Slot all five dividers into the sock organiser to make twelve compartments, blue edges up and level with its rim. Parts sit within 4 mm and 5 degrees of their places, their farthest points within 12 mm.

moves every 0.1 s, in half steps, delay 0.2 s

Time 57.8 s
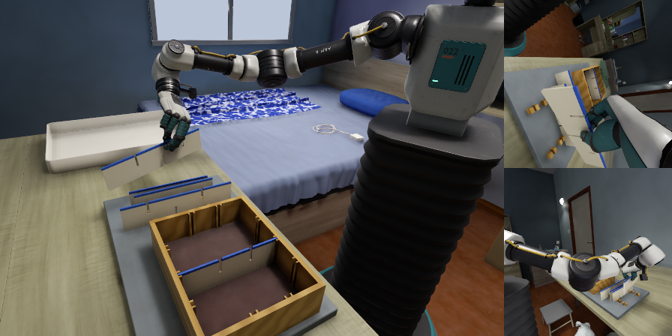C528 R449585435469585457575494434000t515540624i524553625m505554625r490542556l478542551e518543494

R506476500
R507474498
R508480494499502502500
R511486487499506502500
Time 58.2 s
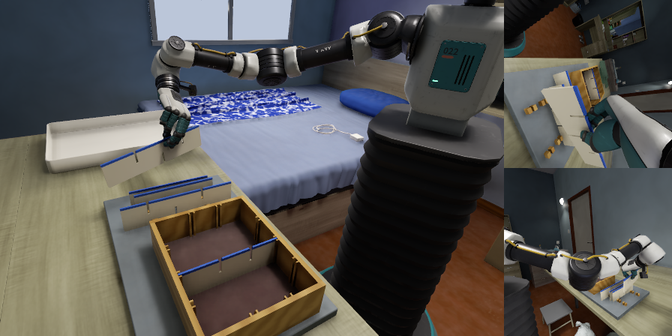C528 R449583435469585457575494434000t515540624i524553625m505554625r490542556l478542551e518542495

R517490476498508499500
R522494467498510499500
R527496459499514502500
R531496449499518502500
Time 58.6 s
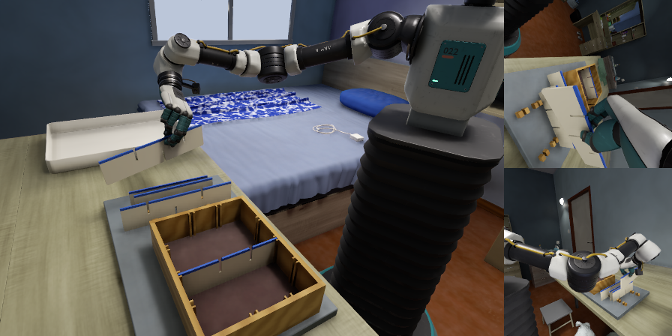C528 R451581430467585458572494430000t515540624i524553625m505554625r490542556l478542551e519541499

R535496442497522501500t500515494m500491495
R540496435497526501500
R542496430499530502500
R543496426499532502500
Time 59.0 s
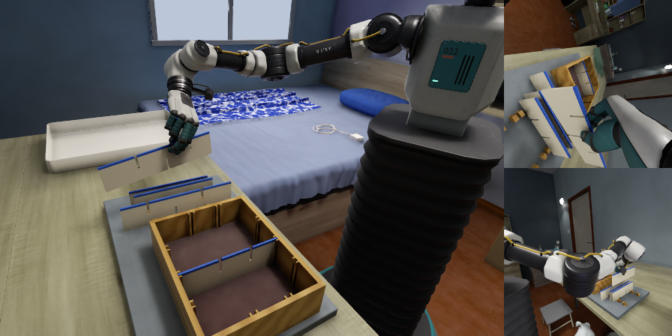C528 R458581418460584464559494420000t514540624i523553625m506553625r490542556l478542551e522541504

R544496422497536503500
R544496422497538503500
R542496422499540504500
R541496421499542504500
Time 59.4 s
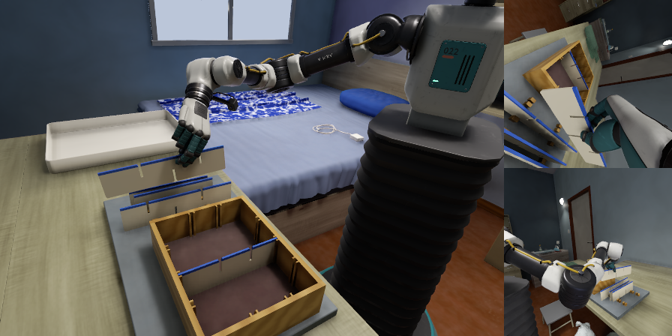C528 R466581403451583475538494408000t514540624i523553625m506553625r490542556l478542551e526556498

R540496423499544504500
R539494425499546504500
R539496427501548504500
R540498427503548503500
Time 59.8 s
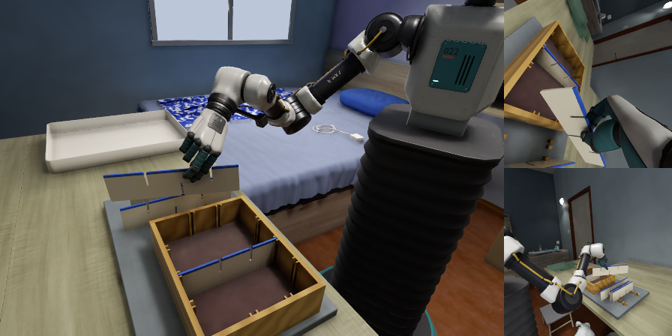C528 R473581389445583488511493401000t514539624i523553625m506553625r490542556l478542551e536574478

R540498427503552503500
R541498425503554503500
R539498425502556505500
R539498425502556505500
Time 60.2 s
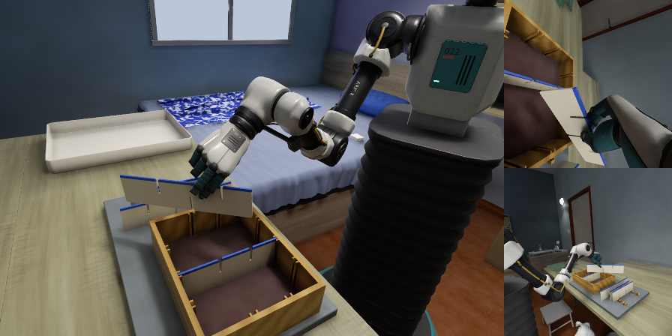C528 R482581372444582512470493405000t514539624i523553625m506553625r490542556l478542551e562582436

R536498428505554504500
R532500433505550504500
R529506442502546505500
R525514452501540504500
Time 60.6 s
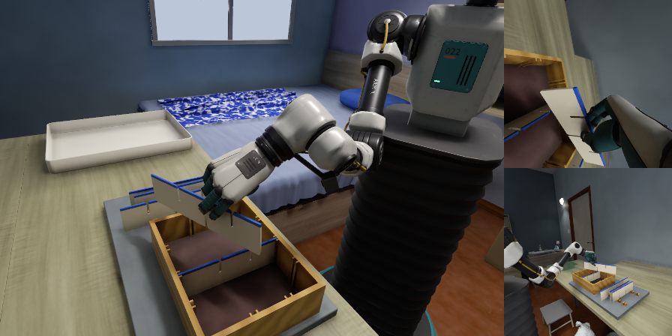C528 R489581357452580535436494423000t514539624i523553625m506553625r490542556l478542551e573572416

R519518464501532503500
R514520471501526503500
R510516482501516503500
R507510492500508500500
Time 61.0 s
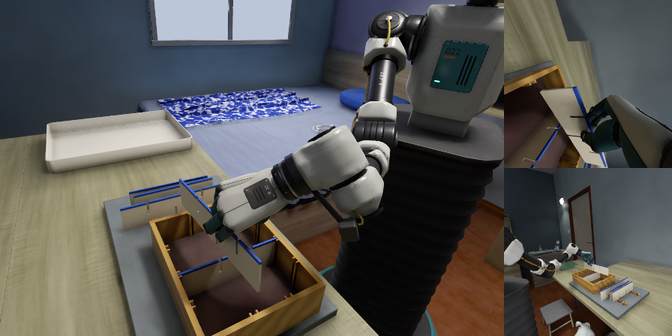C528 R493585350459579546420494440000t514539624i523553625m506553625r490542556l478542551e574565409

R505502498500504500500
R504498499500502500500
hold
hold
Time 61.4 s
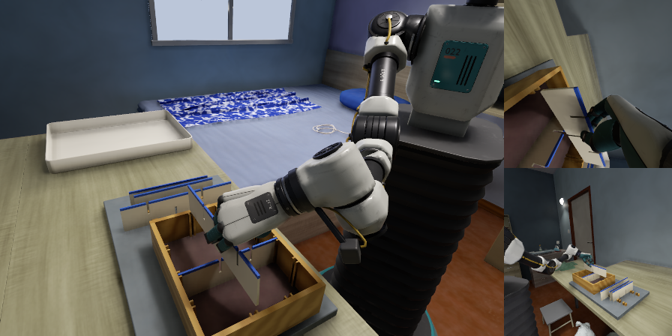C528 R494587348462579549416493445000t514539624i523553625m506553625r490542556l478542551e573561406

hold
hold
R501496503
hold
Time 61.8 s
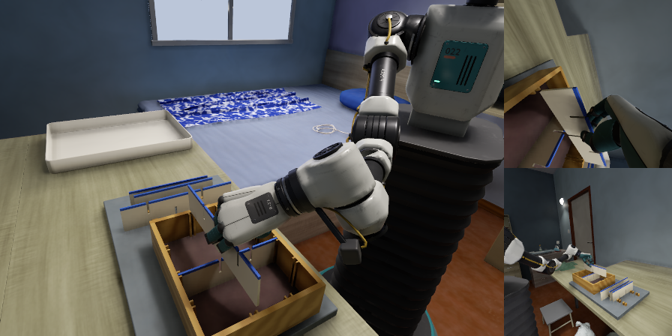C528 R494587348462579549416494445000t514539624i523553625m506553625r490542556l478542551e573561406

hold
hold
R503498499
R503502499501502503500
R503502499501504504500
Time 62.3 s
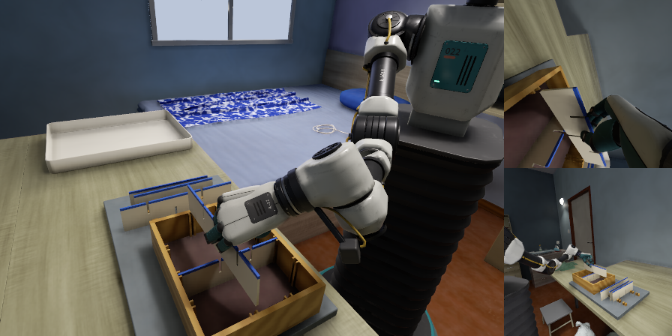C528 R494587348462579549416494445000t514539624i523553625m506553625r490542556l478542551e572561406

R503502499
R503506499
R502510501
R502512501
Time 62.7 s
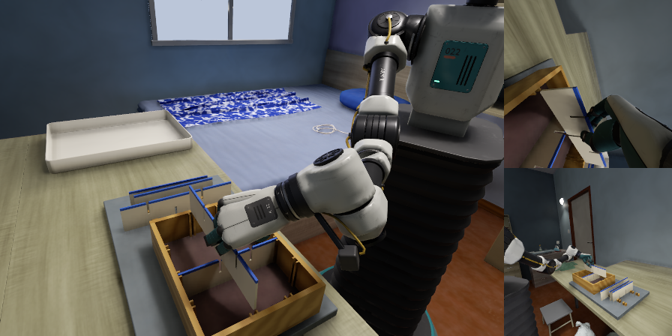C528 R494589347462578549416492447000t514539624i523553625m506553625r490542556l478542551e572560406

R502510501
R504506501
hold
hold
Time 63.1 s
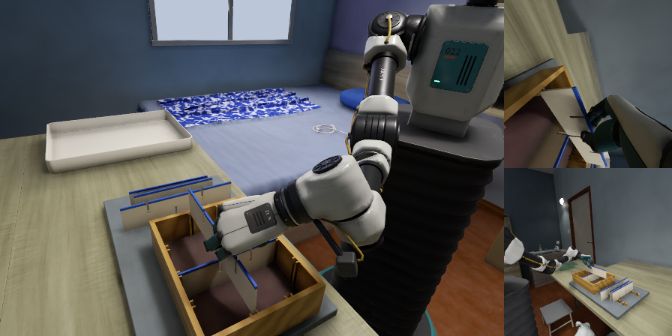C528 R494591347461578549416492447000t514540624i523553625m506553625r490542556l478542551e572560406

hold
R504502501496502499500t503524490i498490496m499486492l500500501
R504504499491502497500t505532484i497485493m499483489
R504508501489500496500t505533483
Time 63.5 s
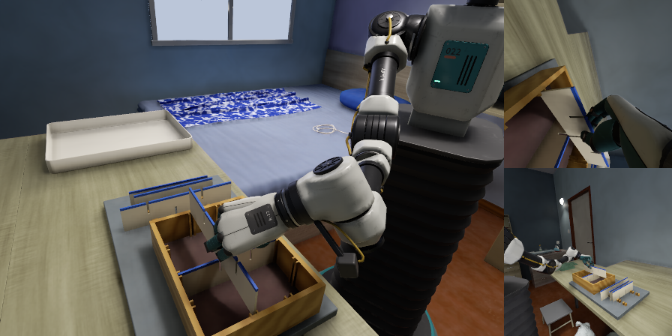C528 R494591347461578549416492447000t514539624i523553625m506553625r490542556l478542551e572560406

R503512503491500495500i495485493r500501500
R503516503m498483490
R503520503499500497500
hold
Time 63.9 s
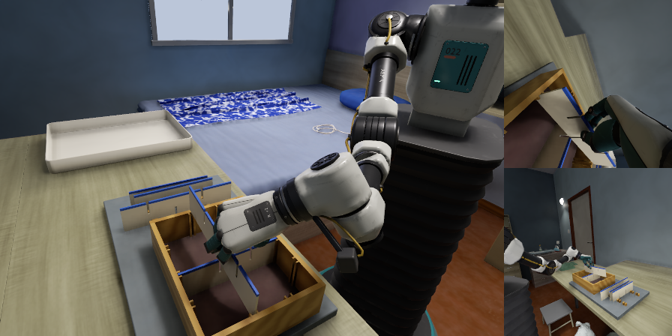C528 R494592347464582544415490448000t513540624i523552625m506553624r490543556l478542551e572561406

hold
hold
hold
R502512505
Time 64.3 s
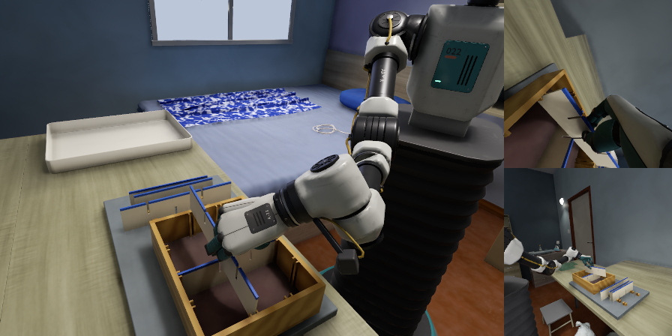C528 R494593346464582543415490448000t512540623i519553625m506553624r490543556l478542551e572562407

R503512503498500499500
R503516503
R502522505
R502526505499500497500
R502528505
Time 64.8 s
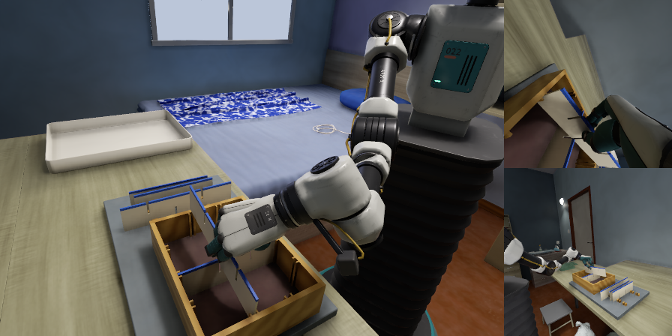C528 R494594346463583542415489448000t512540623i519552625m506553624r490543556l478542551e572562407

Rt508533482i501483492m499484492l500500499
R501522504
hold
hold
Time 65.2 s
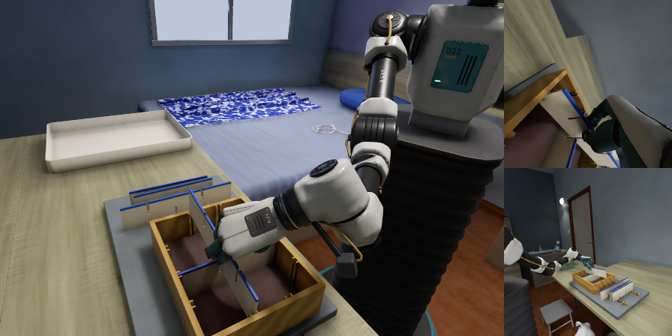C528 R494595346463583542415489448000t511540623i517552625m506553624r490543556l478542551e572562407

hold
R501518503501502496500
R501520503
R501522503502502494500
R503524503
R503526503501500496500
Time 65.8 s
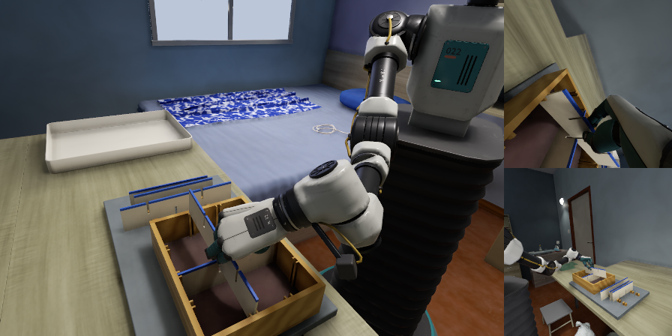C528 R494595346464583543415489449000t510540623i517552625m506553624r490543556l478542551e572561407

hold
R503526503
hold
hold
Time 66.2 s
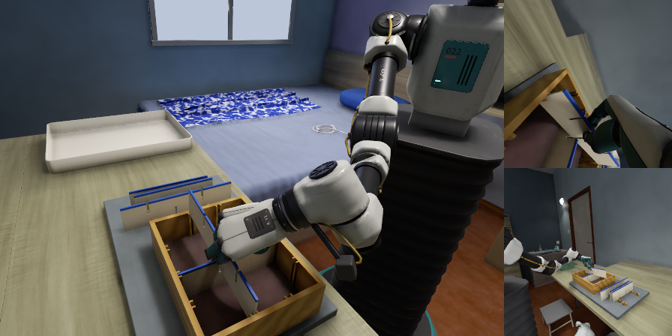C528 R494595346464583543415489449000t510541623i517552625m506553624r490543556l478542551e572561406

R503502503
R503480503
R503458503
R504442501
R506456502
R506480502
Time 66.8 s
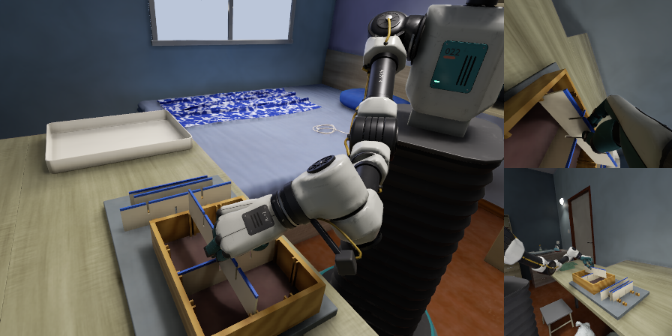C528 R494591346466583544415492449000t511540623i517552625m506553625r490543556l478542551e572561406

hold
R503496499
hold
hold
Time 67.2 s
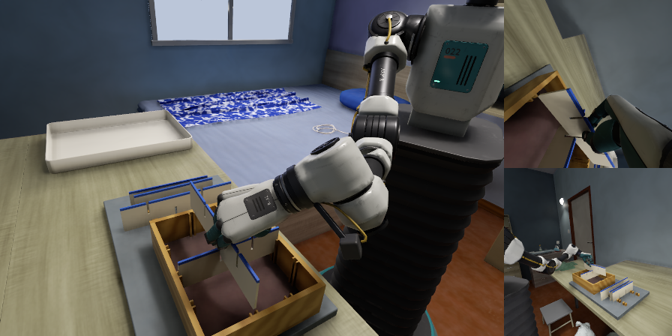C528 R495587347466583543415491449000t511540623i517553625m506553625r490543556l478542551e572560406

R501500503497498497500
R501504504496498494500
R501508504
R503510503t507533482m499483490
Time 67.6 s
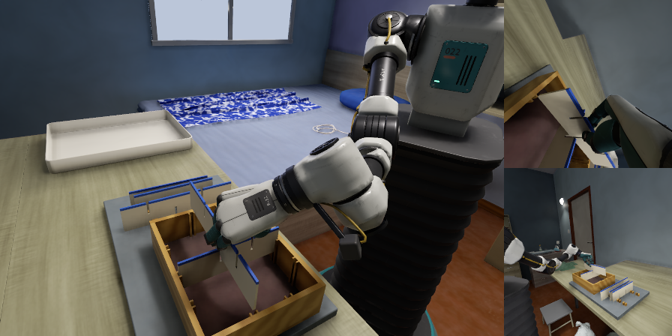C528 R494588346466584542415492448000t511540623i517553625m506553625r490543556l478542551e572561406

R504514501
R504516501
R502516501
R502516501
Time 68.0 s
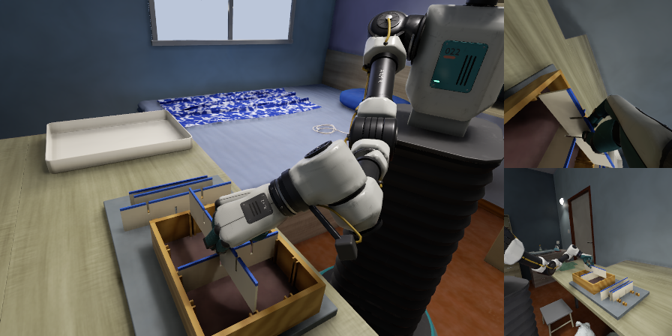C528 R494591347468585541415493448000t511540623i517553625m505553625r490543556l478542551e572562407

hold
R504502501
hold
hold
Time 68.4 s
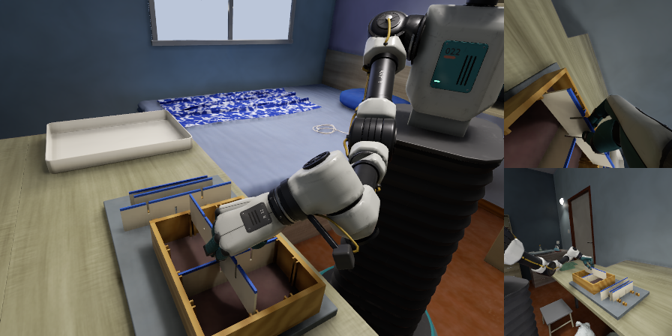C528 R494594347467585541415492448000t511540623i517553625m505553625r490543556l478542551e572563407

Rt503518493i502489495m500491495
Rt500499500i500499500m500499500
R502496501t500498500i499502500m500502500
Rt500496500i499504500m500504500
Rt502495500i500507500m500507500r500499502l500499501
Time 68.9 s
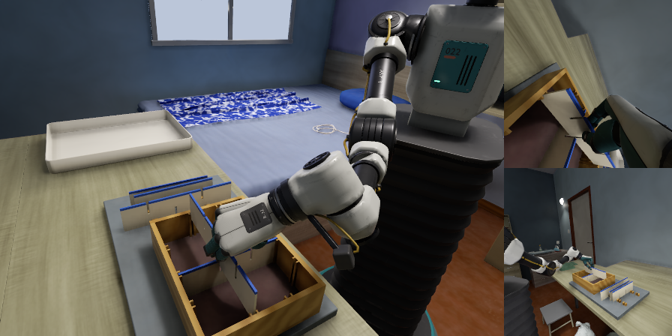C528 R494594347467585541415492448000t511538624i517553625m505553625r490543556l478542551e572562407

Rt504495500i503506500r500498506l501497503
Rt504497501i505505501r500499504l500499504
Rm501501500r500497504l501499503
Ri503501500r500498504l501499505
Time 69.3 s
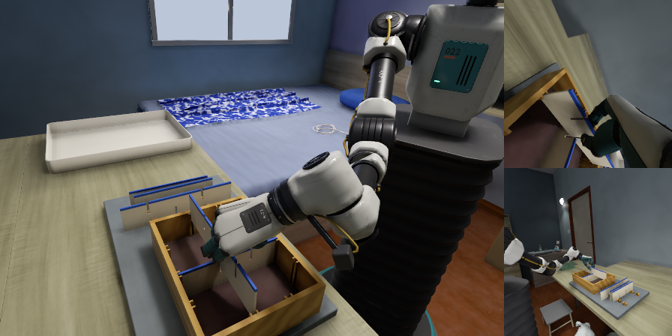C528 R494594347468585541415493448011t512534624i518558625m505560625r490542558l478541552e572562407

Ri502500500r500499505l501499504
R501490503496500499500l501500504
R500480506489500494500l500500502
R498474512482500490500
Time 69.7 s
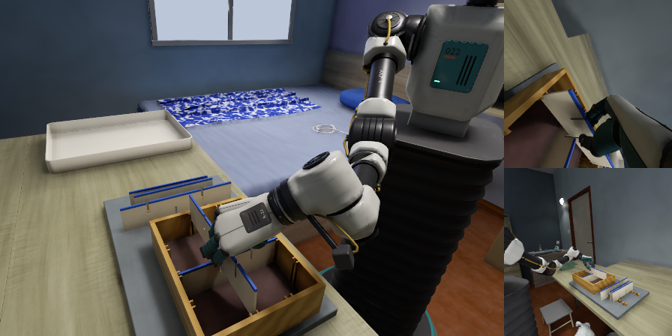C528 R494594347468585541415493448013t515533624i523561625m506561625r490540565l479539558e572563408

R497474516474498484500l500500501
R493474519471498481500
R491476518469500481500
R492478516469500481500
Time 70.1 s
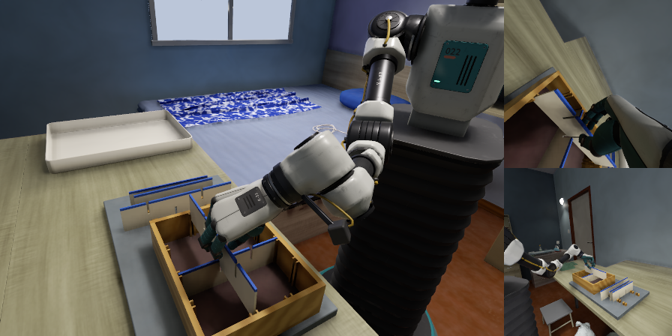C528 R493590349475593527414492449013t515533624i523561625m506561625r490540566l479539559e571567411

R493482519469498481500
R496486518472498484500
R497490514479500488500
R499492508486500491500
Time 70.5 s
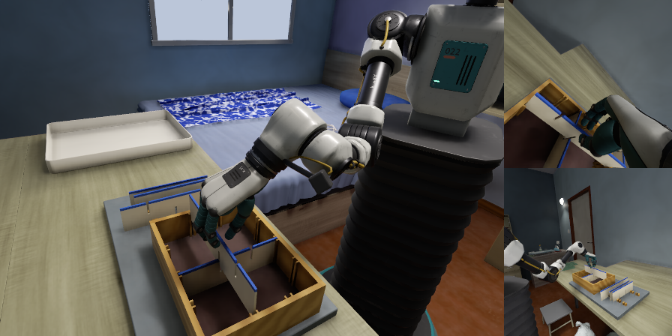C528 R492587352489599505414493450013t515533624i523561625m506561625r490540566l479539560e566571418

hold
hold
hold
R502498501t500505500i500495500m500495500
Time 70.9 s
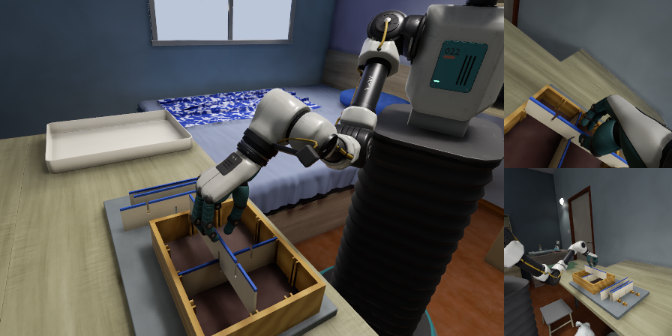C528 R491586353495600496414493450013t515533624i523561625m506561625r490540566l479539560e565573420

R501498503
R501500503t500505500i500495500m500495500
R501502503t500505500i500495500m500495500
R502506501t500505500i500495500m500495500
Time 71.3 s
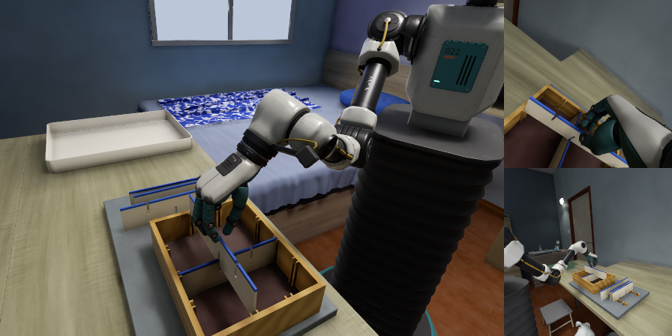C528 R491586353495600496414494450005t515536625i523557625m506557625r490540566l479539560e565573420

R504510501t500505500i500495500m500495500
R504516499t501508497i499495498m500496498r500500499l500500499
R504526499r500500498l500500498
R504538499t501508497i499497498
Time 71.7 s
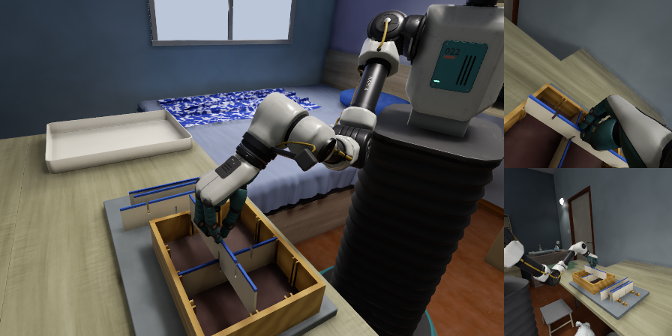C528 R491588353494600496414493450000t515540625i524553626m506552626r490540566l479539560e565573421

R504548501m500498499r500500498
R504542501i500497499m500499500l501500499
hold
hold
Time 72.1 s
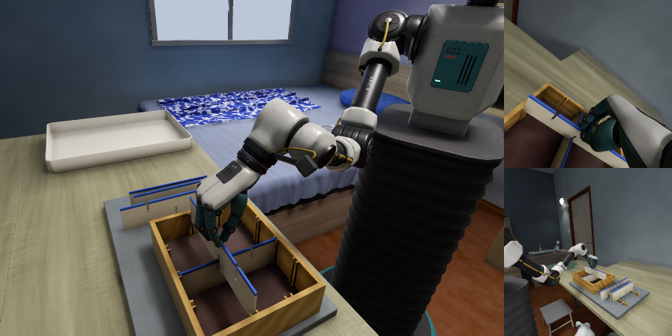C528 R491591353493600495414492450000t514539625i523552625m507552624r490540564l478539558e565574422

hold
R506530500
R506538500
R506546502
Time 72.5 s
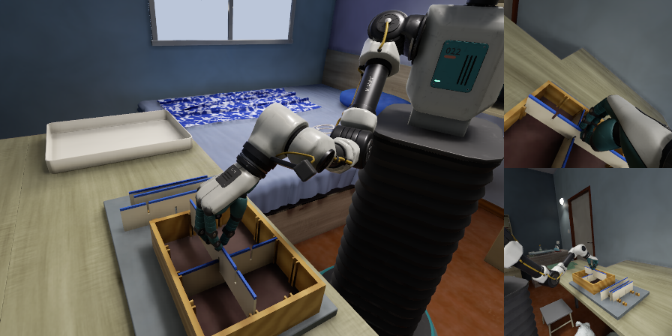C528 R491592353493600495414492450000t515539625i524552625m507552624r490540563l479539557e565574422

R504548501
R506552502m499497500
R504542499t501510497i498495498m499494498r500501499l500501499
R504534499t501512496i498494498
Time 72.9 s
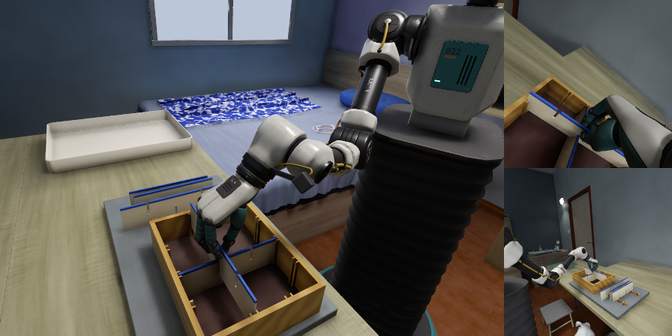C528 R491599353494600496414493450000t515539625i524553625m507553625r490540563l479539557e566576423

R506538502t502513496
R503540503t502514495r500500499l500500499
Rt502515495i498493497m500493497
R504542501t502516494i498492497r500500499
